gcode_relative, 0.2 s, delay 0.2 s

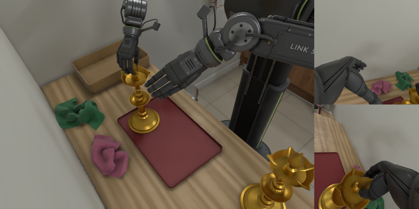R 529 -176 1161, -2 -1 -100, 87 49 -2, 26, tips 10 19 104, 18 58 105, 3 58 105, -11 52 102, -23 54 92. L 573 81 1320, 6 -64 -77, -100 -9 0, 81, tips 13 10 103, 18 -89 104, 3 -90 105, -11 -90 102, -24 -88 86. Base. Camera 815 431 1696, -34 -57 -75, -80 59 -8

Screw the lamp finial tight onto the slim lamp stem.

T1 G91 G1 X0.5 Y0.6 Z0.0 A0.1 B0.1 C-22.8 S11.5
